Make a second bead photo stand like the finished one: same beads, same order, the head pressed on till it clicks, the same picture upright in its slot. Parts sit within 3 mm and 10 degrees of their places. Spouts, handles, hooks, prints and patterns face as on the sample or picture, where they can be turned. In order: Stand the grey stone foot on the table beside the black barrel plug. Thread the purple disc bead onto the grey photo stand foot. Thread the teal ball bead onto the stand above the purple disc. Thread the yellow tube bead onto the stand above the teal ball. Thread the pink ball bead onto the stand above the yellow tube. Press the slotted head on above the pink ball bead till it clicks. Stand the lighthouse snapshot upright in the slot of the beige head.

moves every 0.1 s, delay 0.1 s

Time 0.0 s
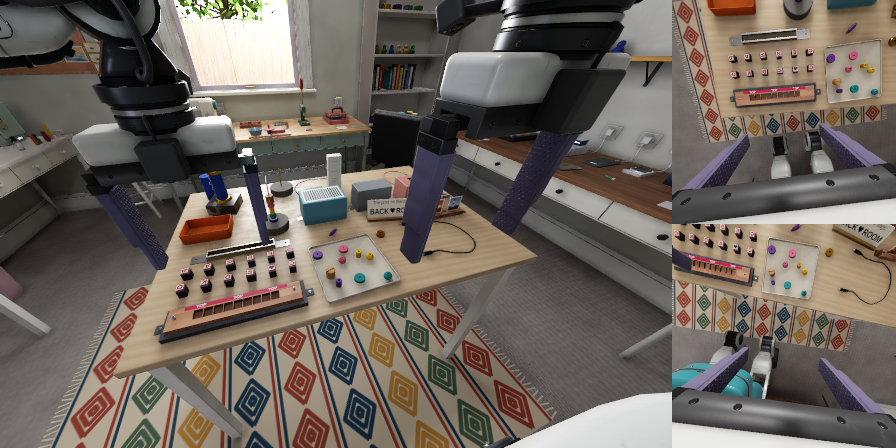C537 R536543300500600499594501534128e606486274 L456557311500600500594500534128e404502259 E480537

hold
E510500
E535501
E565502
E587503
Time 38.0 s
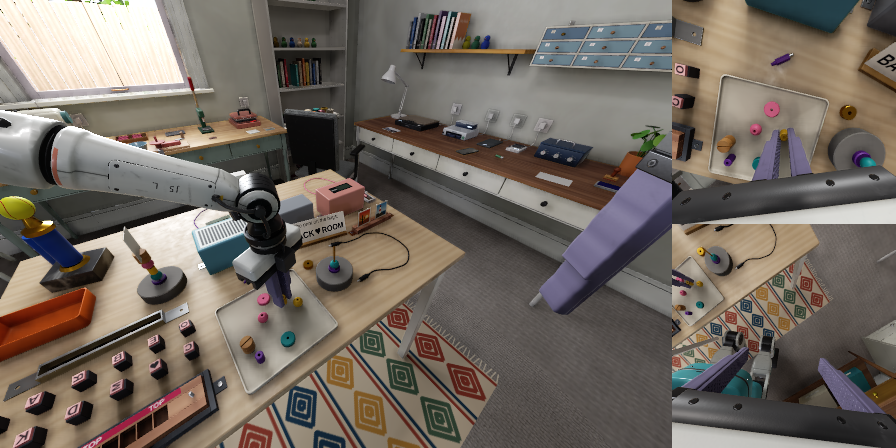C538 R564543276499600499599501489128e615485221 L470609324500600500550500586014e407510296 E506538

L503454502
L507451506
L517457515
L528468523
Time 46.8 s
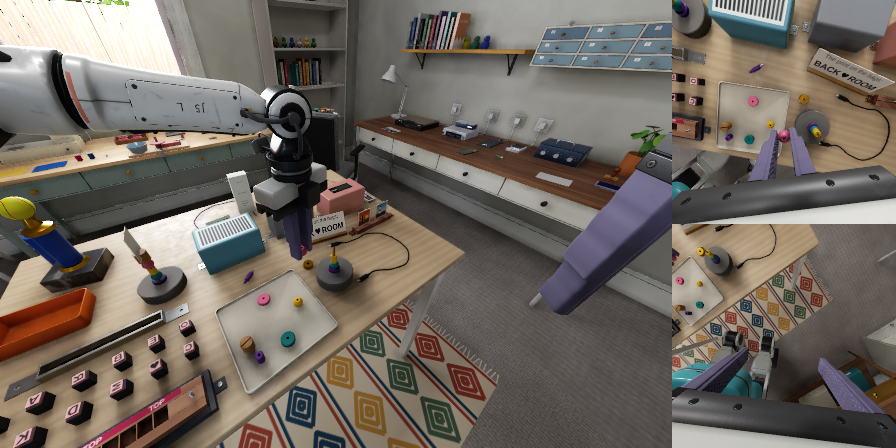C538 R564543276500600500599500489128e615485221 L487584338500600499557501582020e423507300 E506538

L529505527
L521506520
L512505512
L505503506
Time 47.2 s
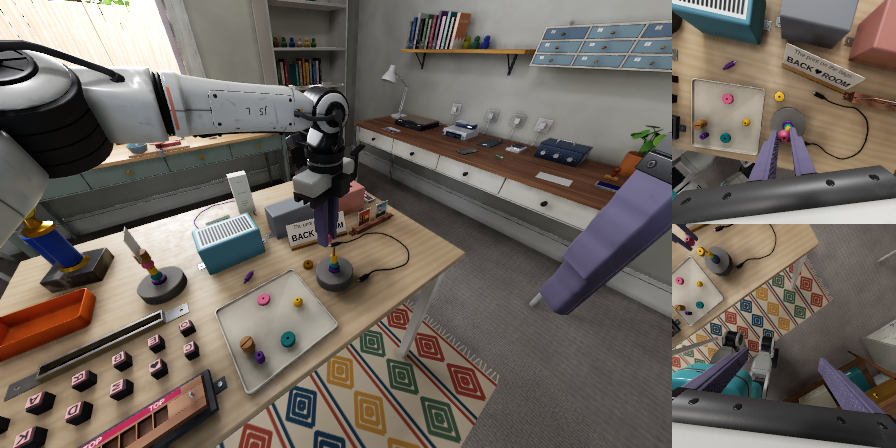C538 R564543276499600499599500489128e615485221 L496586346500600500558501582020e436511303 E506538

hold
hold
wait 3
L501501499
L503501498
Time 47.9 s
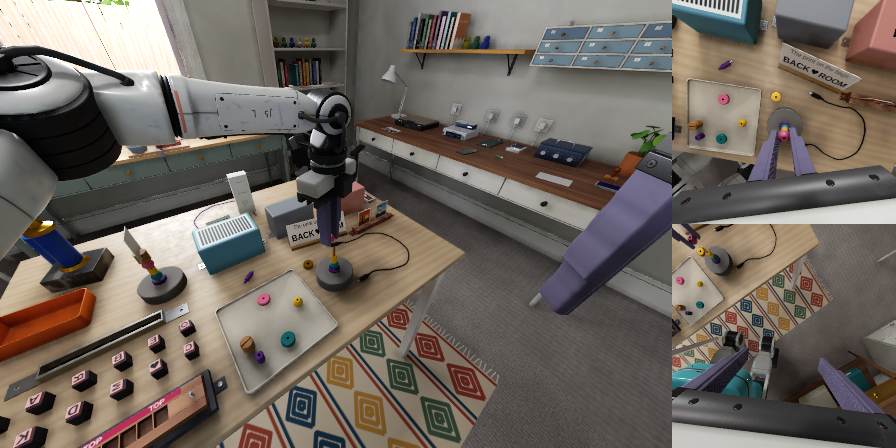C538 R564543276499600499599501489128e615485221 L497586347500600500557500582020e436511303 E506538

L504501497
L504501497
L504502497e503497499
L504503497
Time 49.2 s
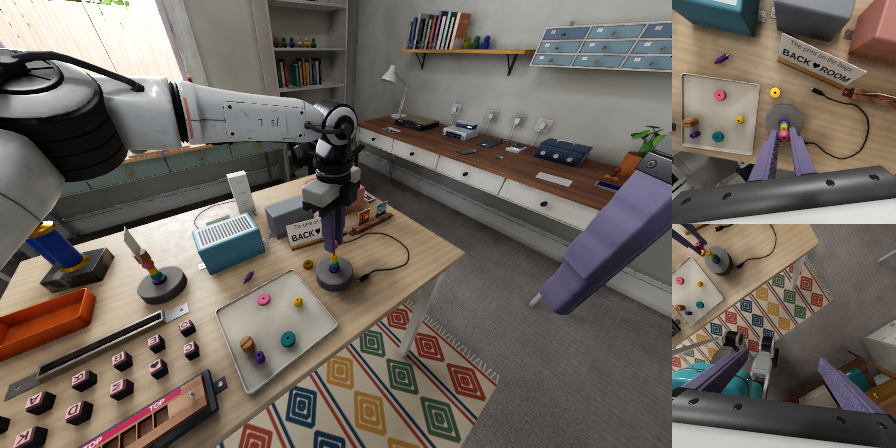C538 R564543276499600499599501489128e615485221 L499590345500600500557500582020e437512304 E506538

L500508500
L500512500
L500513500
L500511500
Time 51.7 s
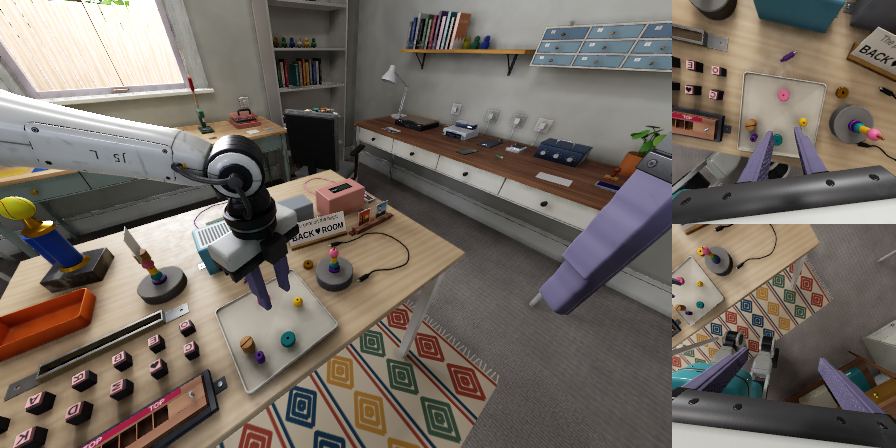C538 R564543276499600499599501489128e615485221 L467596311500600501558499582037e396507288 E506538

L476520474e478510487
L483522482e485511493
L490519490e492512499
L496514496e497511502
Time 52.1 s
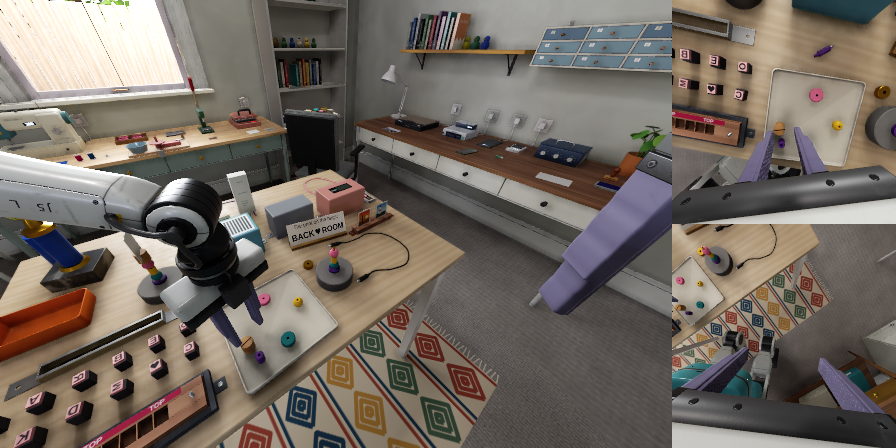C538 R564543276499600499599501489128e615485221 L457605301500600500558500582037e389512284 E506538

L499508499
hold
hold
hold
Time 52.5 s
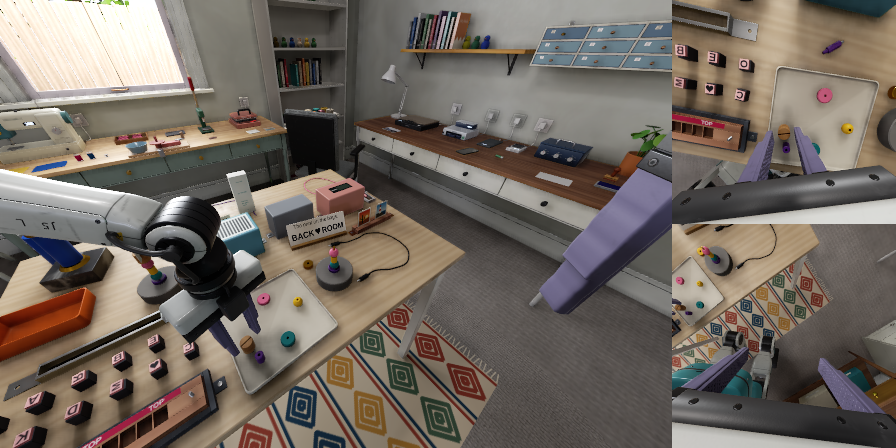C538 R564543276499600499599501489128e615485221 L457608301500600500557500582037e389514284 E506538

L500503500
L500506500
L500509500
L500511500e499511504
L500510500e496513503
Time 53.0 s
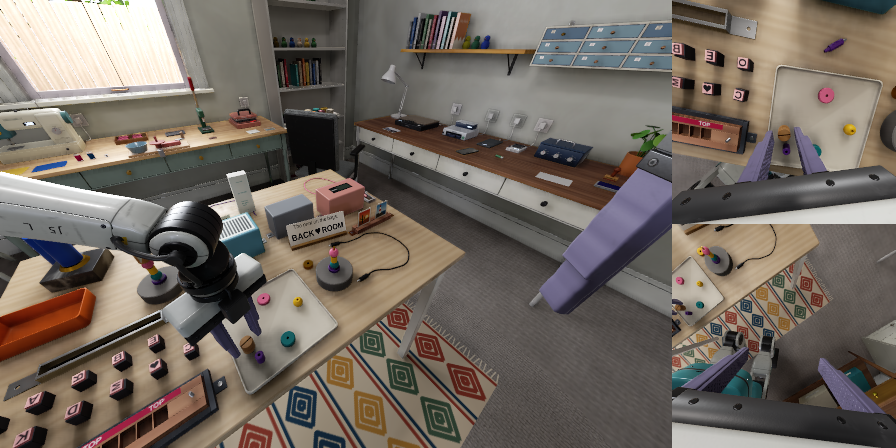C538 R564543276499600499599501489128e615485221 L457611301500600500558500582037e389516286 E506538

L500507501e497510502
L500504501
hold
hold
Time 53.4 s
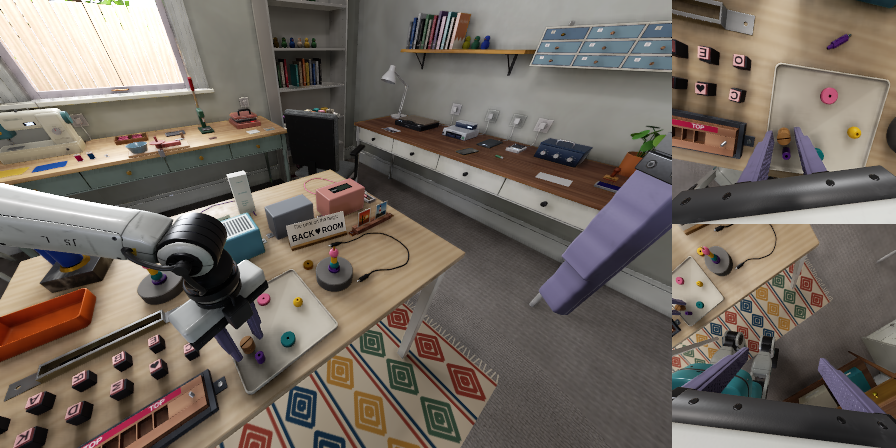C538 R564543276499600499599501489128e615485221 L457614301500600500557500582037e388519287 E506538

L500499499500500500462
hold
L500500500
hold
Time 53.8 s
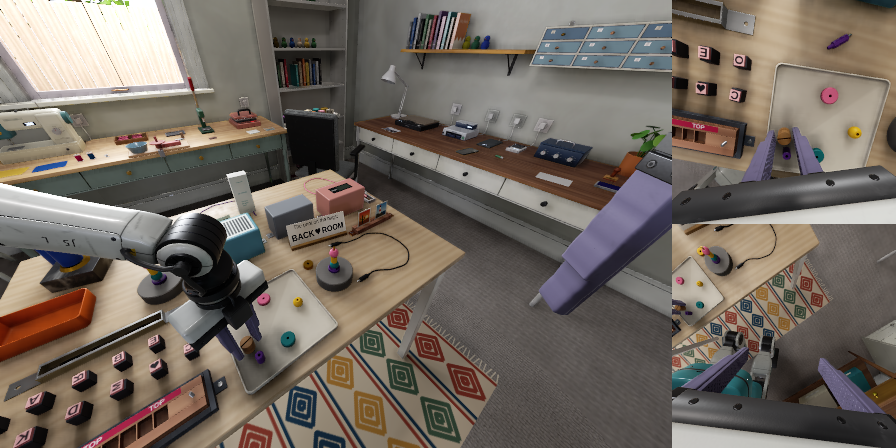C538 R564543276499600499599501489128e615485221 L457614301500600500557500582023e388519286 E506538

hold
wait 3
L500494500
L500486500
L502473502500499500500
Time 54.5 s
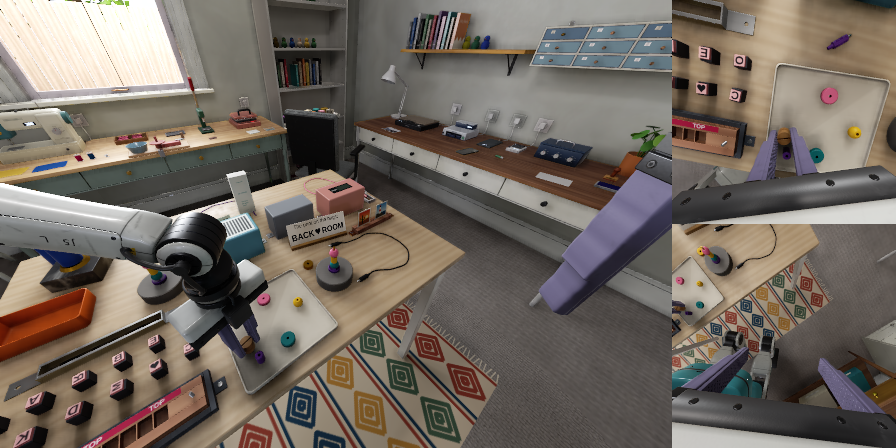C538 R564543276499600499599501489128e615485221 L457612301500600500557500582023e388518285 E506538

L504463504500497500500
L508456509500492500500
L512456514499487500500e510477499
L516464517499484500500
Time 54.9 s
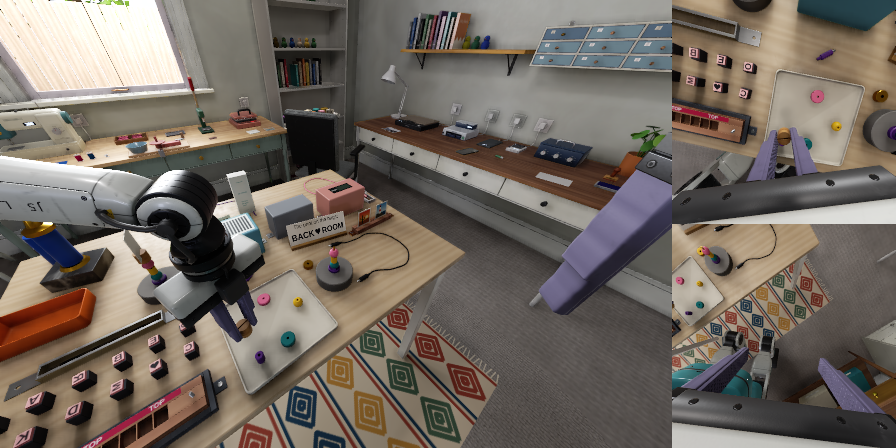C538 R564543276499600499599501489128e615485221 L459595303500600500550500587023e389510284 E506538

L519474519500483500500
L520483520500482500500
L519488521500481500500
L518492521501481500500
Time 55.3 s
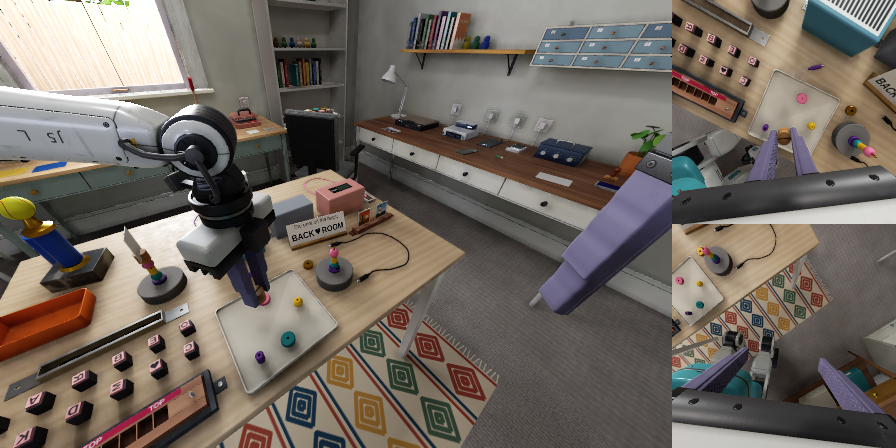C538 R564543276499600499599500489128e615485221 L467584312500600499525501597023e399505288 E506538

L518495520501482500500
L519498520501482500500
L519499520500482499500e523494509
L519500521500482499500
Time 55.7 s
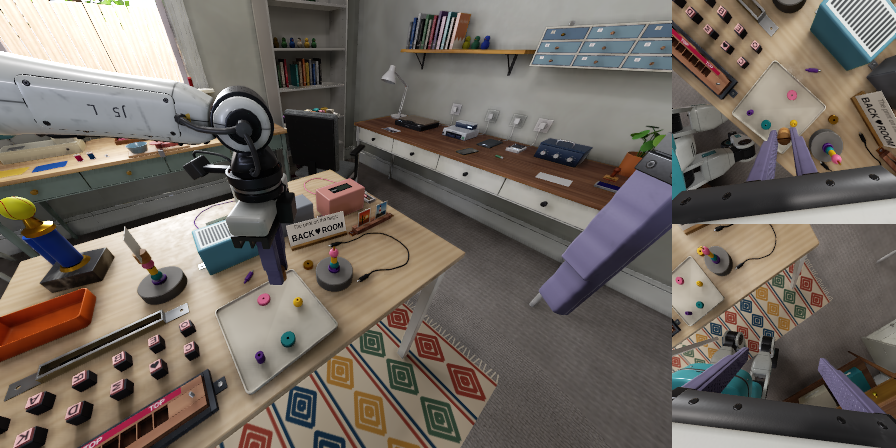C538 R564543276499600499599500489128e615485221 L476583320500600499497501600023e409502293 E506538

L519499521501482500500
L518500520501482500500
L518500520501482500500
L519501520501481500500
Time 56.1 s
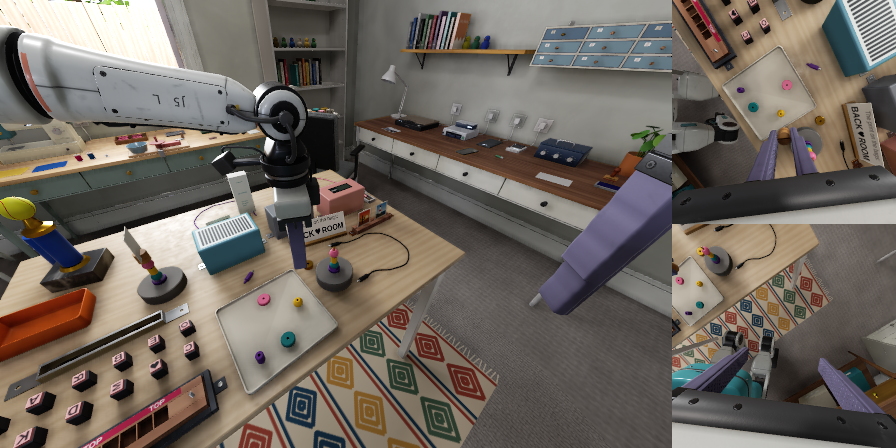C538 R564543276499600499599500489128e615485221 L484582329500600499470501595023e420502297 E506538

L520501521501482500500
L520502522500484500500
L519504522500486499500
L516505517501491499500
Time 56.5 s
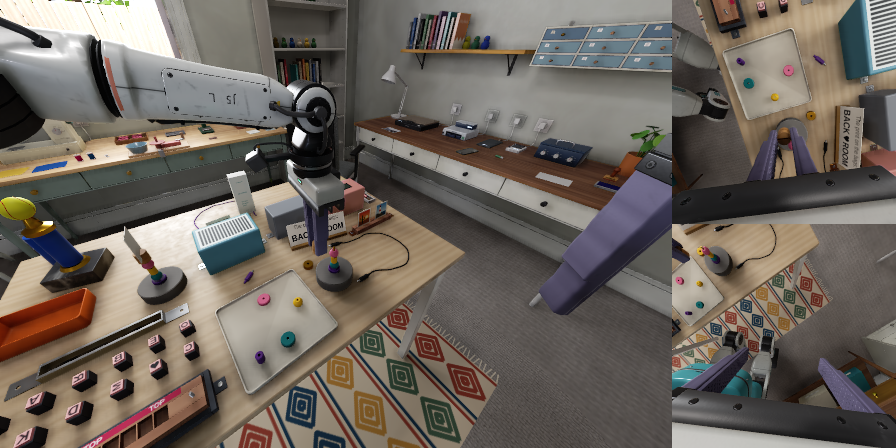C538 R564543276499600499599500489128e615485221 L493583339500600499446501584023e431504300 E506538

L511505512501496500500
L505503506
hold
hold
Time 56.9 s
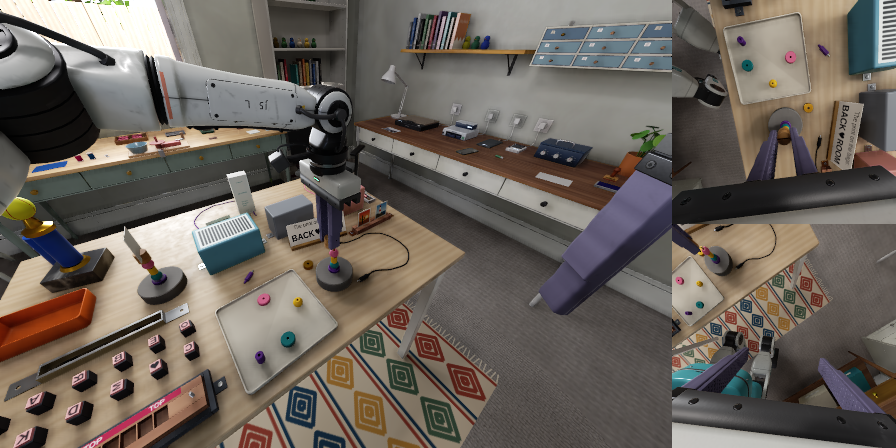C538 R564543276499600499599501489128e615485221 L497585343500600500441500581023e435506301 E506538

hold
hold
L501500501
L503500503500499500500
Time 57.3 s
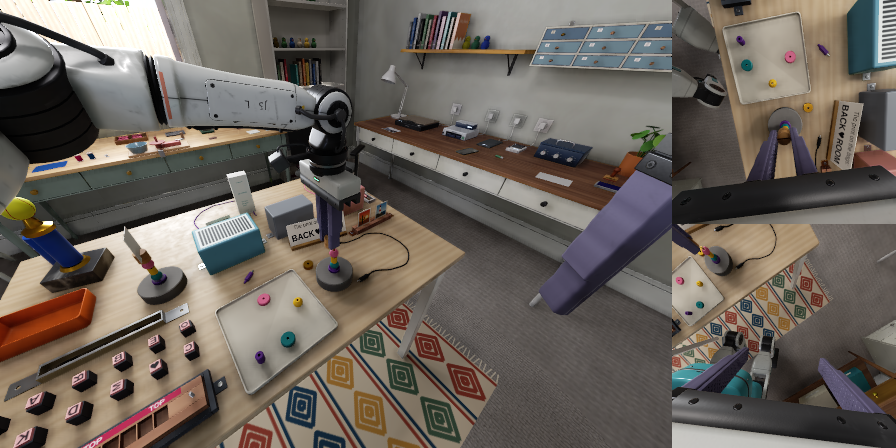C538 R564543276499600499599501489128e615485221 L497585343500600500441500581023e435506301 E506538

L504501504
L504501503
L504502503
L503503503
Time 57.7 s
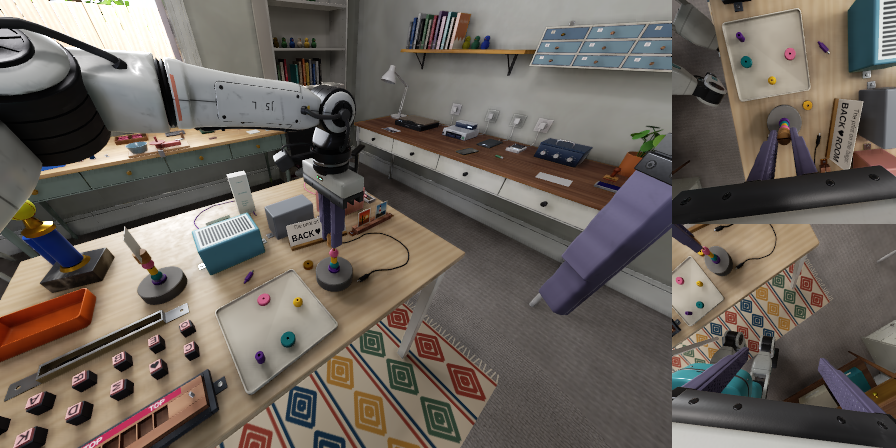C538 R564543276499600499599501489128e615485221 L499585345500600500440500580023e438507302 E506538

L502505502
L501506501
L500506500
L500505500
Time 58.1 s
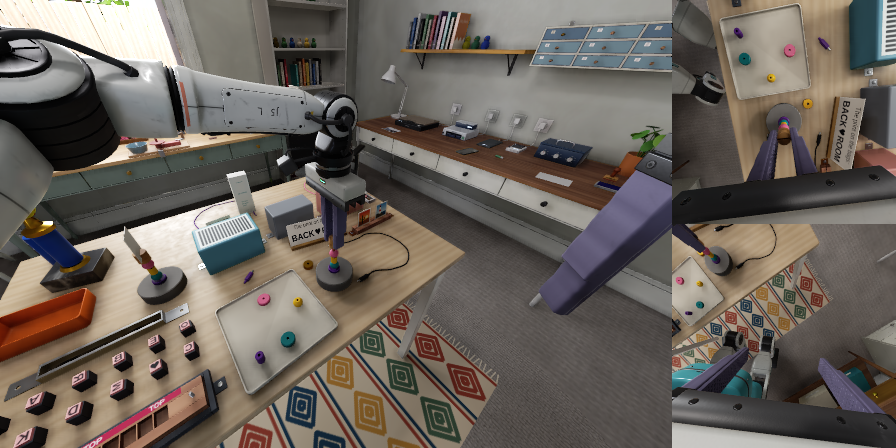C538 R564543276499600499599501489128e615485221 L499587345500600500440500580023e439508302 E506538

L500505500
L500506500
hold
hold
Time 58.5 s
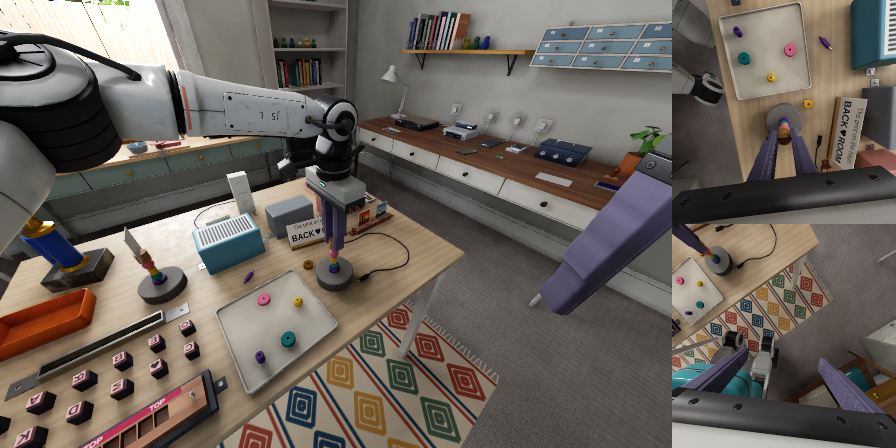C538 R564543276499600500599501489128e615485222 L499588345500600500440500580023e439509303 E506538

hold
L500506500
L500507500
L500509500
L500511500
L500512500
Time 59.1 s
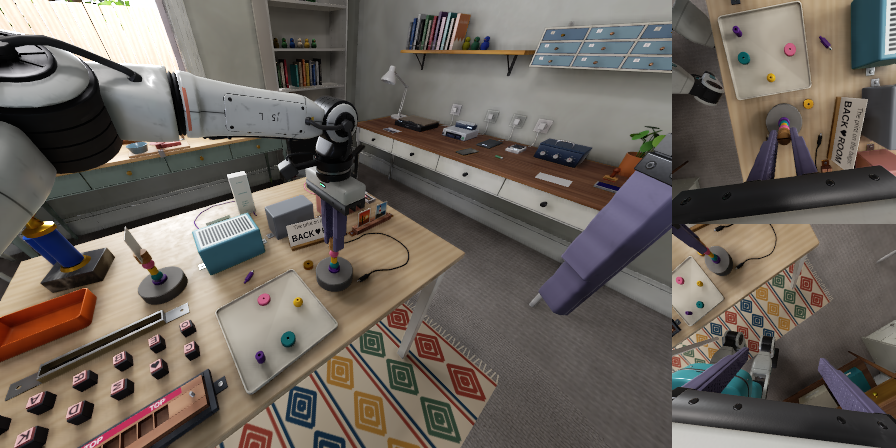C538 R564543276499600500599501489128e615485222 L499589345500600500440500580023e438509303 E506538

L500510500
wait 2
L500507500
L500504500
L500502500
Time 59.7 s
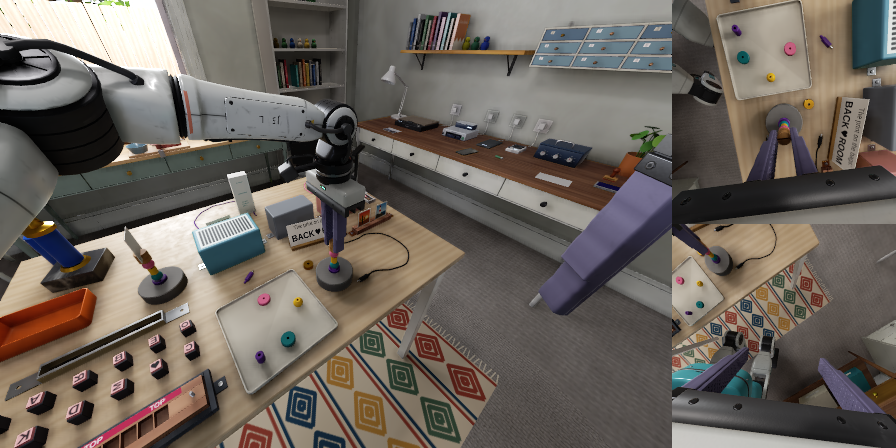C538 R564543276499600500599501489128e615485222 L499590345500600500440500580023e438509303 E506538

L500499500
hold
hold
hold
L500500500500500500512
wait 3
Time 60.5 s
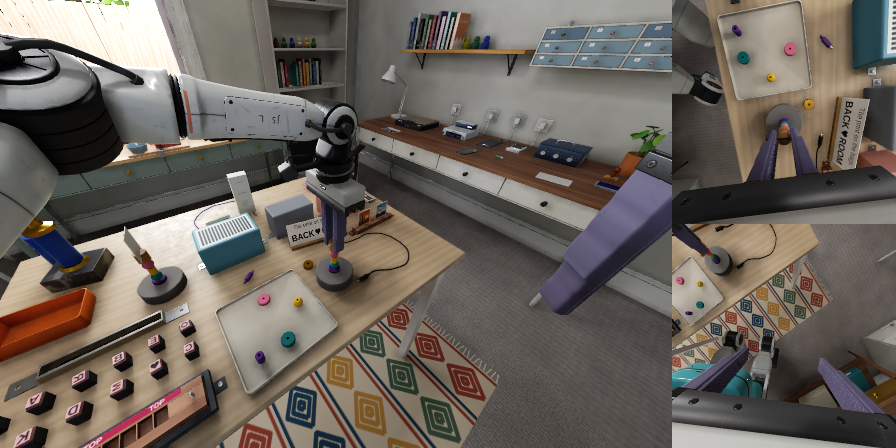C538 R564543276499600499599501489128e615485221 L499590345500600500440500580029e438509303 E506538

L500499500
L500494500
L500487500
L499475500e501487494
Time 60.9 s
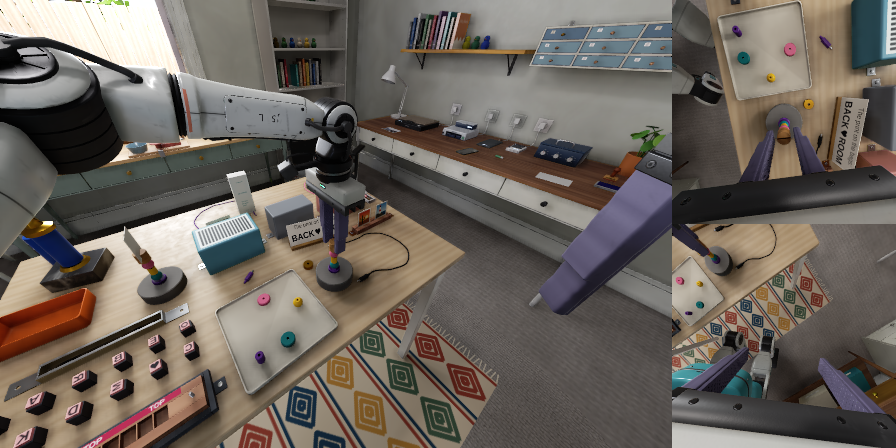C538 R564543276499600499599501489128e615485221 L499588345500600500440500580035e438508302 E506538

L497464499
L488459496500503500500
L476461492500505500535
L463474488500508500500
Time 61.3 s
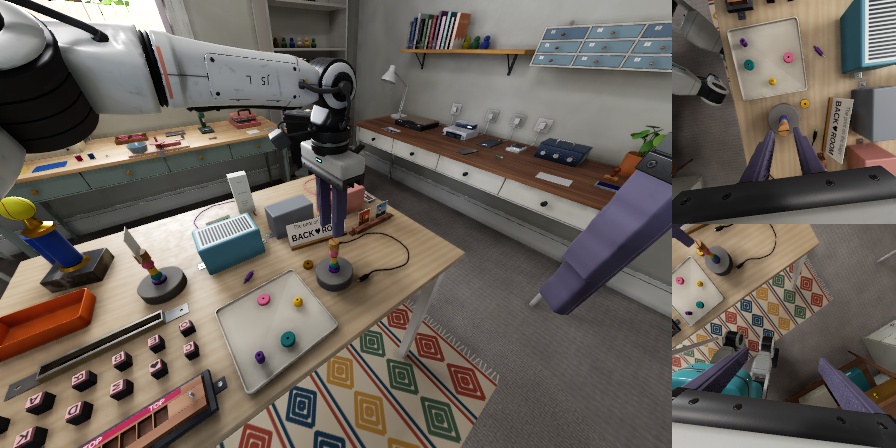C538 R564543276499600499599501489128e615485221 L495572344500600500443500582035e433500298 E506538

L455488485500510500500
L451497483499510500500
L450499483499510500500e453499482
L450500483500511501500e455501480
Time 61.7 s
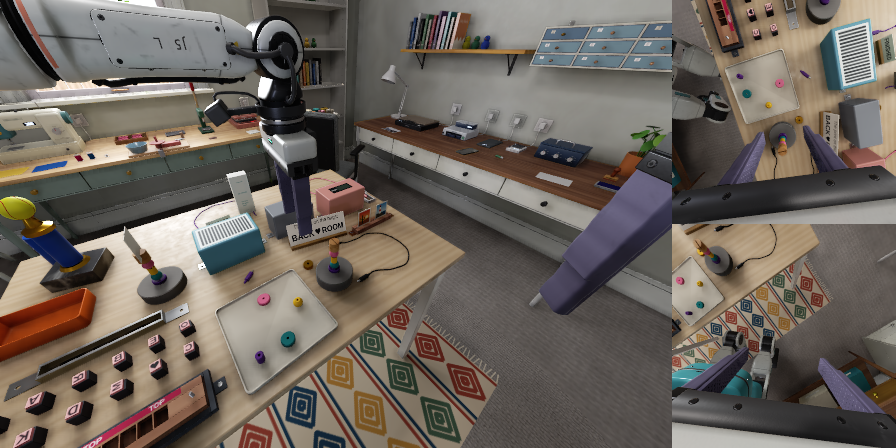C538 R564543276499600499599501489128e615485221 L476567337501600500455500589070e412498292 E506538

L450500483500511501500e456505479
L450501483499510501500e457509477
L450501484499510500500e459512475
L450500483499510500500e462514474
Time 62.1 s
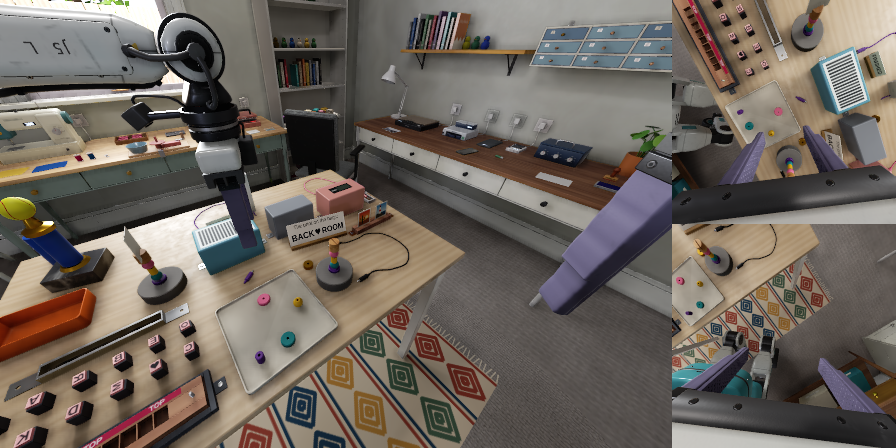C538 R564543276499600499599501489128e615485221 L454567330501600501470500595070e392502281 E506538

L450500483499510501500e464516472
L450500483499511501500e467518471
L451500484500511501500
L455500485500509501500
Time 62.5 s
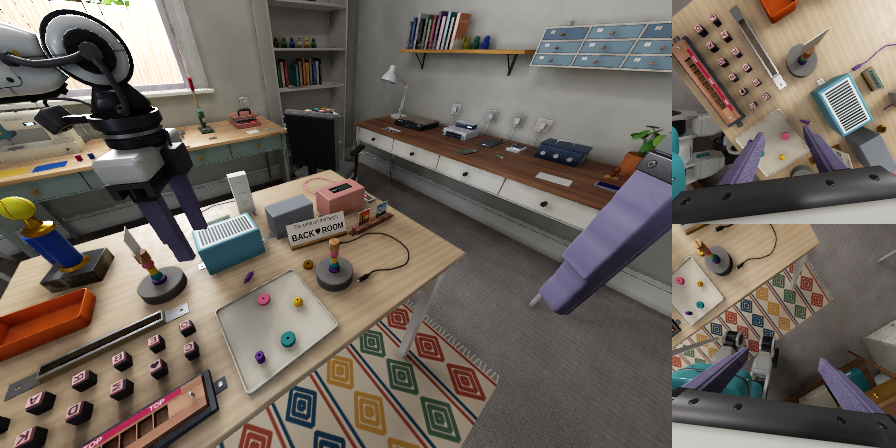C538 R564543276499600499599501489128e615485221 L432567323501600500486500599070e377511268 E506538

L461500487499508501500
L472500491499506501500
L483500494
L492500497500501501500
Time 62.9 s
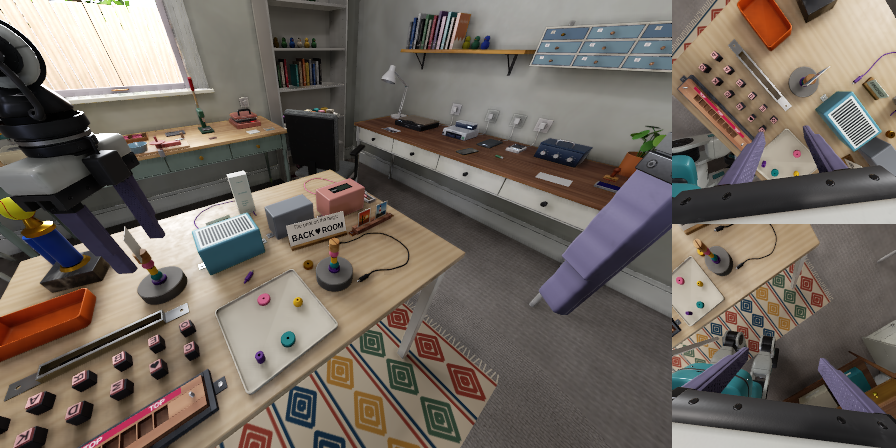C538 R564543276499600499599501489128e615485221 L417567318501600500497500600070e370518261 E506538

hold
hold
hold
B501500504
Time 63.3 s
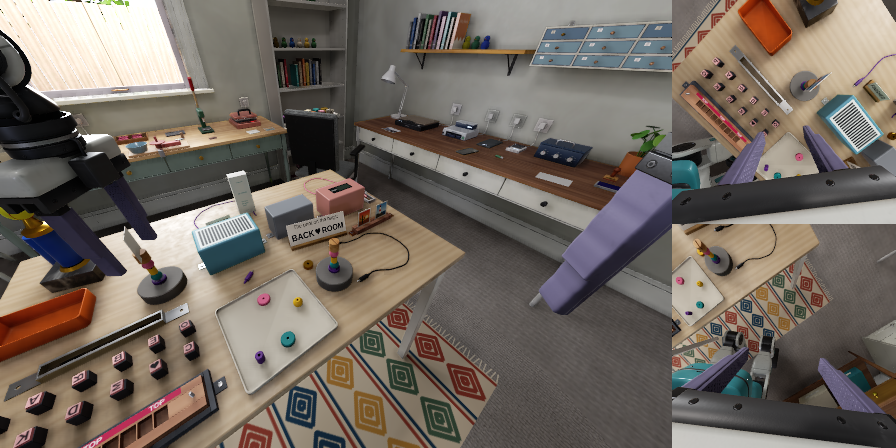C538 R564543276499600499599501489128e615485221 L416567318500600500497500600070e370518260 E506538

B504500514
B510500529
B515501543
R499500502 L499500500 B519501555
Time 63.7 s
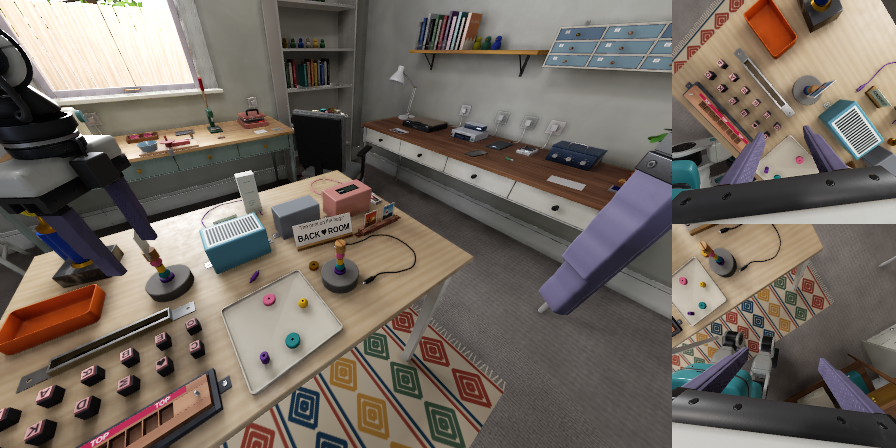C538 R564543276499600500599501489128e615485225 L415567318500600500497500600070e369518259 E506538

R499500501 B521501564
L499500500 B523501569
B523502571
B523502569
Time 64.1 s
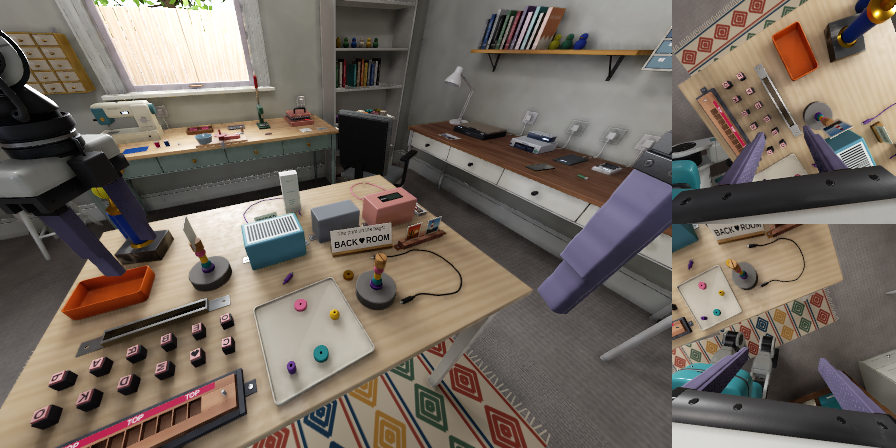C538 R564543276499600499599501489128e615485226 L415567317500600500497500600070e369518258 E506538

B521501564
B518501556
B514501544
B510500530
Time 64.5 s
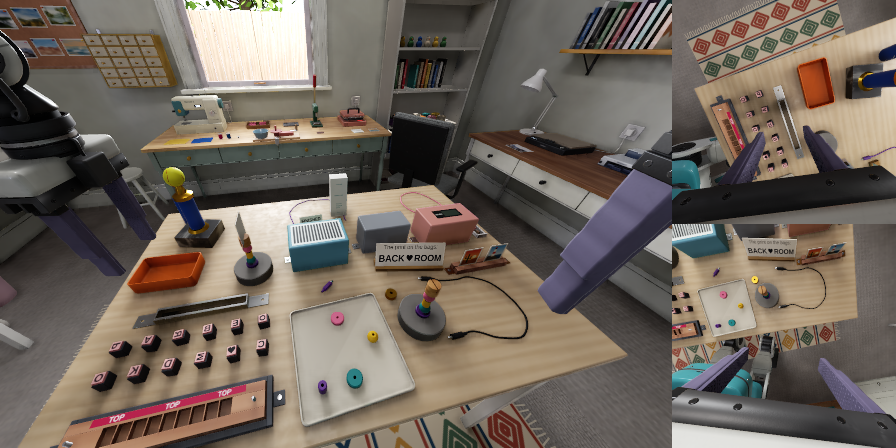C538 R564543276499600499599500489128e615485224 L415567317500600500497500600070e369518259 E506538

L501500500 B505500515
R501500499 L502499500
L501500500
hold
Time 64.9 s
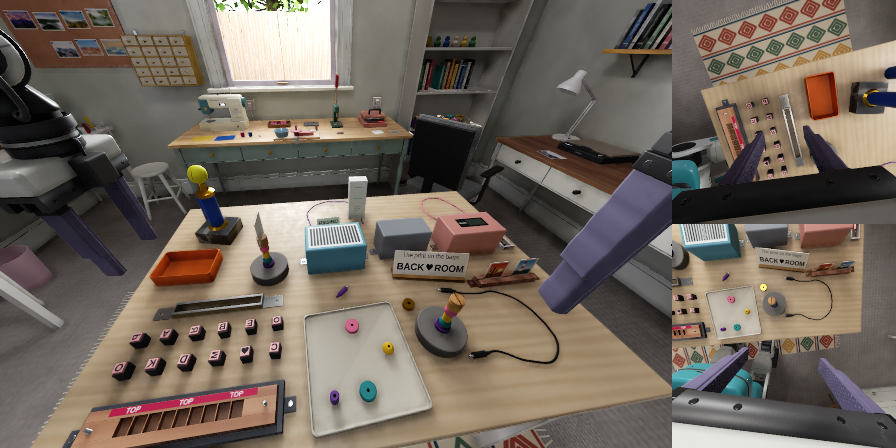C538 R564543276499600499599500489128e615485222 L415567318500600500497500600070e370518260 E506538

hold
hold
R502501503500502500460
R505503506500504500460
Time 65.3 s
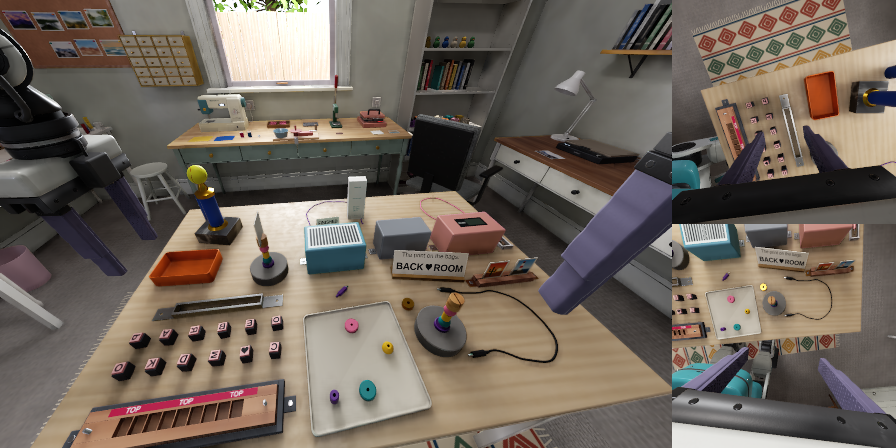C538 R565543277499600500599501487128e615485222 L416567318500600500497500600070e370518260 E506538

R510506512500507500460
R514508518500510500500
R519511524500513500460
R523513528500516500460
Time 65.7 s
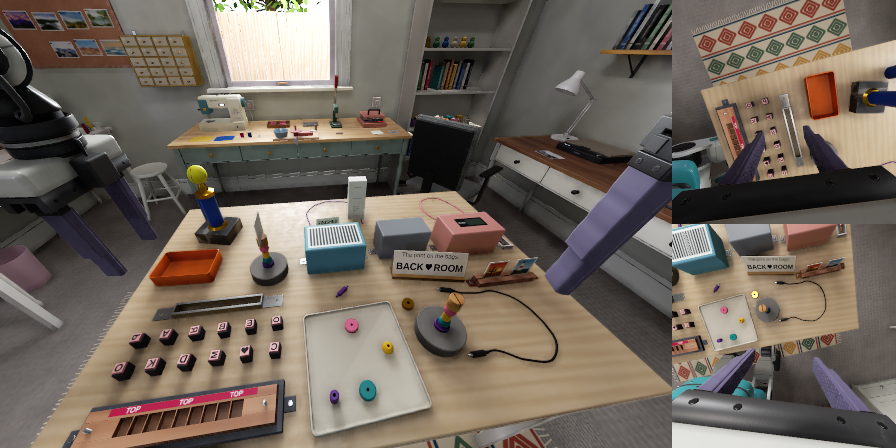C538 R571547284499600499596501473088e616486224 L416567318500600500497500600070e370518260 E506538

R524515531501517500460
R525515532501518499460
R525515532500518499466
R525515532500518500500
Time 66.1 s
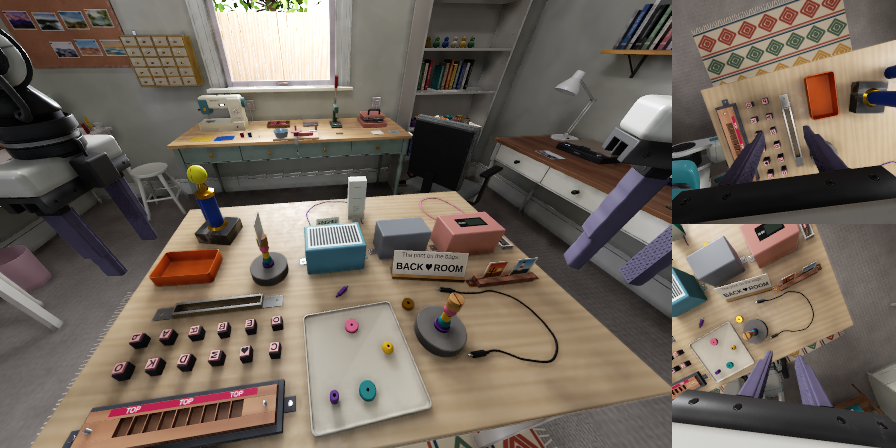C538 R582553298499600499586500448026e615487231 L416567318500600500497500600070e370518260 E506538

R525515532501518500500
R526515532501518499500
R525514532501518499500
R525514532501518500500e501512522
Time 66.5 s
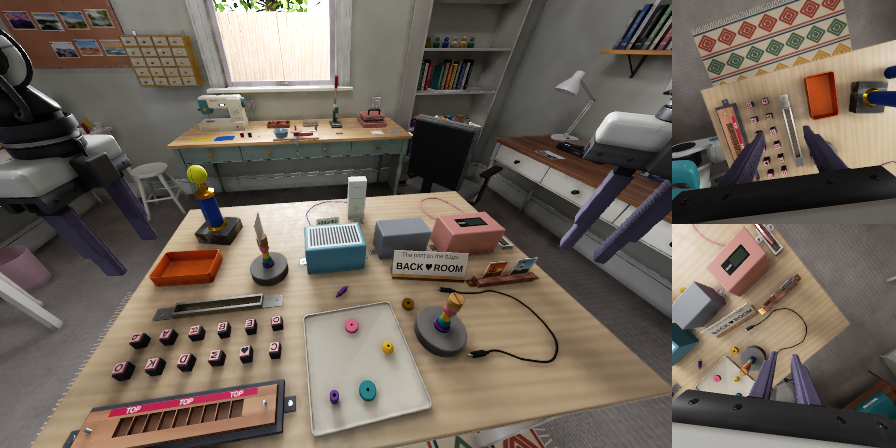C538 R593560312499600499568500427026e613488240 L416567318500600500497500600070e370518260 E506538

R525515532501518500500e501514524
R525516531501519500500e500515525
R525516532501518499500e499516526
R525518532501518499500e496516527
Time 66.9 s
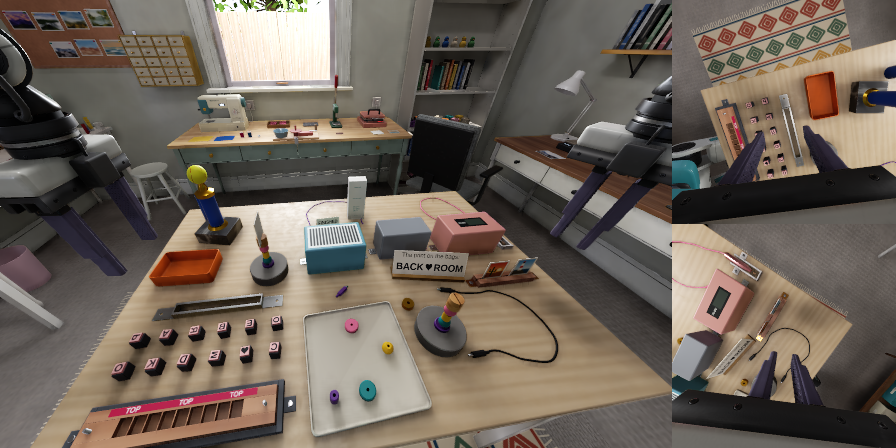C538 R604567325499600499545500411026e614495251 L416567318500600500497500600070e370518260 E506538

R524522531501518500500
R523526529500516500500
R519529524500513499500
R514529518501510499500
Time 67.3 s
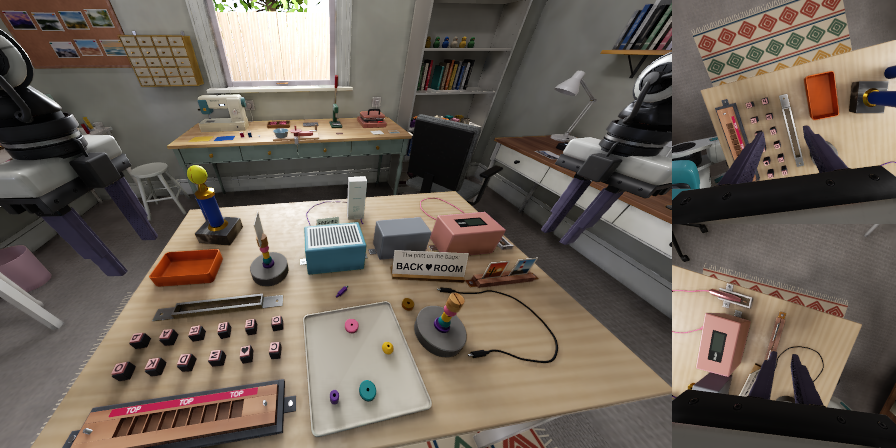C538 R614578337500600499522499402026e610503264 L416568318500600500497500600070e370518260 E506538

R510529513501508500500
R508530510501506500500
R505531507
R503528505501502500500
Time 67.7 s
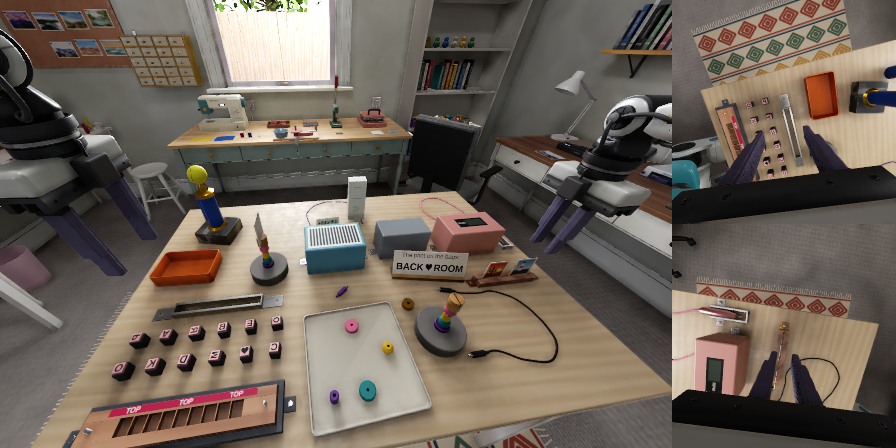C538 R618591342500600500513500401026e609510269 L416568318500600500497500600070e370518260 E506538

R501521503
R500513501
R500506500
hold
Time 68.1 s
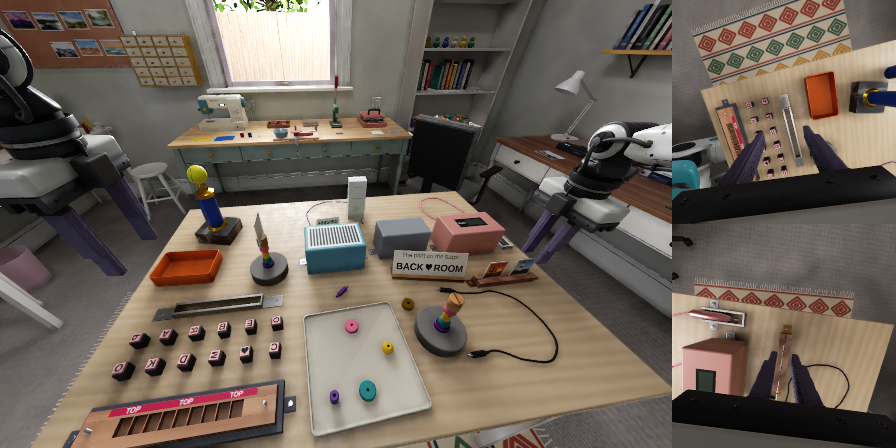C538 R618598343500600500512500401026e609513270 L416568318500600500497500600070e370518260 E506538

hold
hold
R499503499
R499507498
R499512498
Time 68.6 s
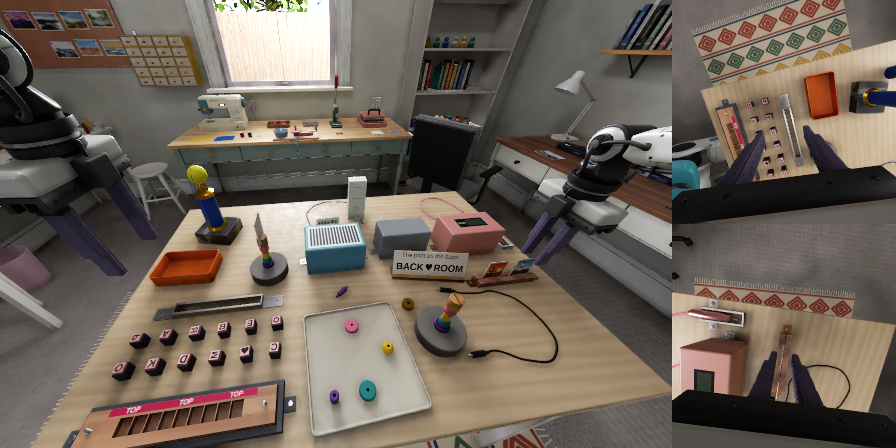C538 R618599342500600500512500401026e610513270 L416568318500600500497500600070e370518260 E506538

R500516499
R500514499
R500509499
R500504500
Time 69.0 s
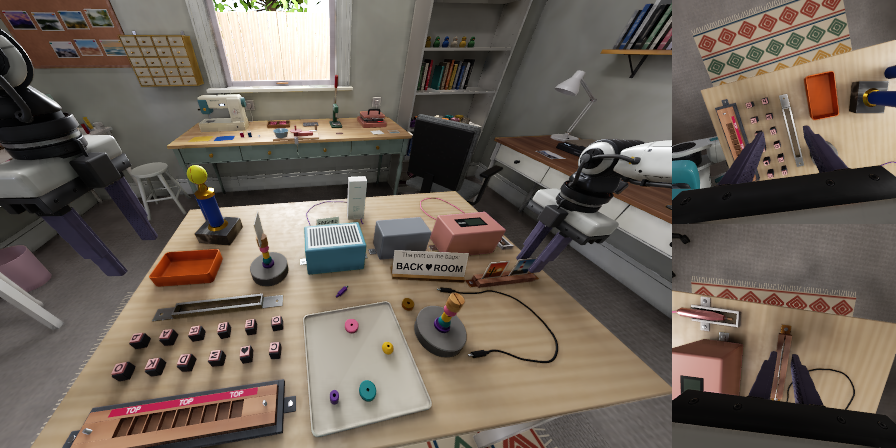C538 R618604342500600500512500401026e610515270 L416568318500600500497500600070e370518260 E506538

hold
hold
R500500500500500499474
hold
hold
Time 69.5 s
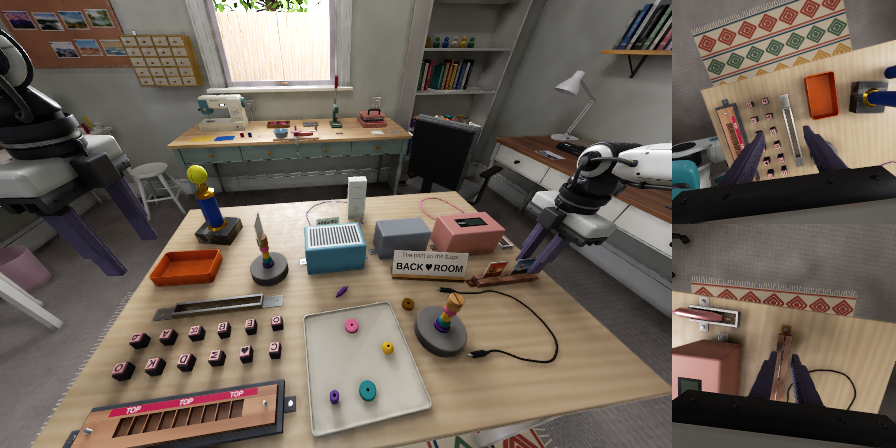C538 R618605342500600500512500401026e610515271 L416568318500600500497500600070e370518260 E506538

hold
hold
hold
hold
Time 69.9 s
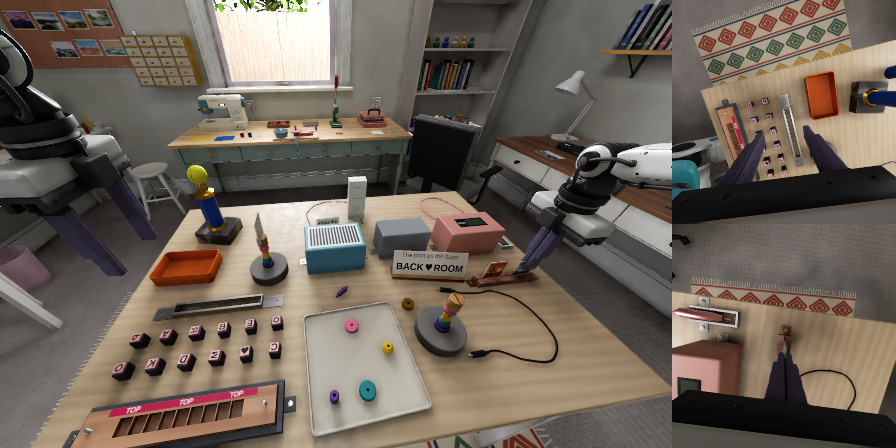C538 R618605342501600500512500401001e610515271 L416568318500600500497500600070e370518260 E506538

hold
R500494500
R500487500
R500479500
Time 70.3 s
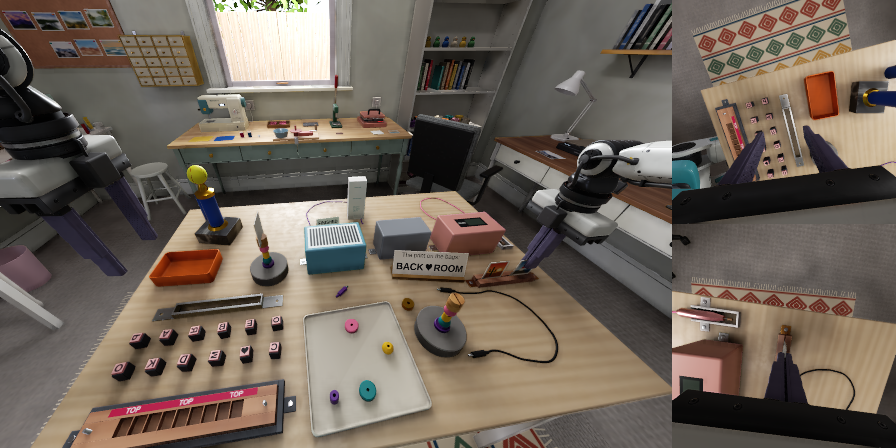C538 R618602342500600500512500401001e610514270 L416568318500600500497500600070e370518260 E506538

R499471500500501500500
R495462497499504500500
R490455494499507500500
R484456491500512500500
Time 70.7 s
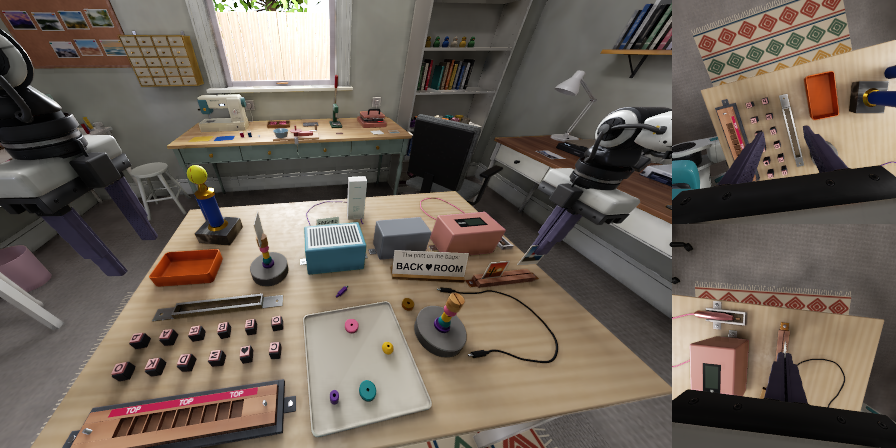C538 R616586341501600500506500400001e608506267 L416568318500600500497500600070e370518260 E506538

R480463488500516500500e502481485
R478473487500518500500e505488485
R477481487500518501500e505492487
R476487486499518501500e505494489
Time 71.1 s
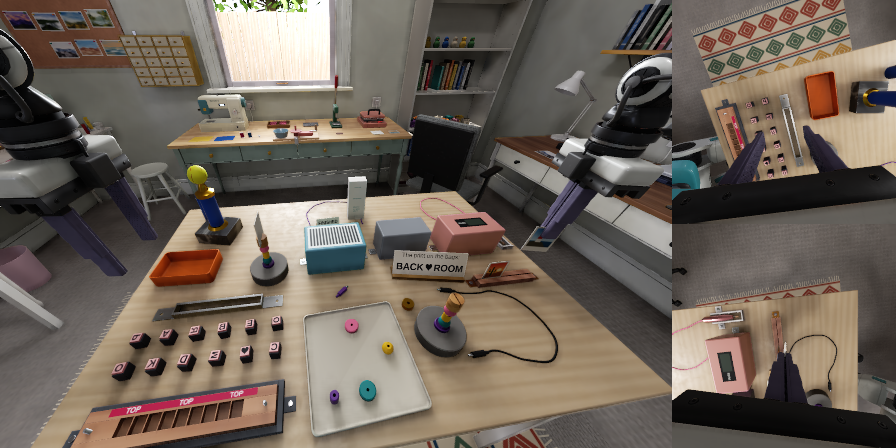C538 R606573336500600500481500402001e610499261 L416567318500600500497500600070e370518260 E506538

R476491486499518500500e503493490
R477495487500519500500e504496491
R477497487500519500500e504498492
R477498487500518501500
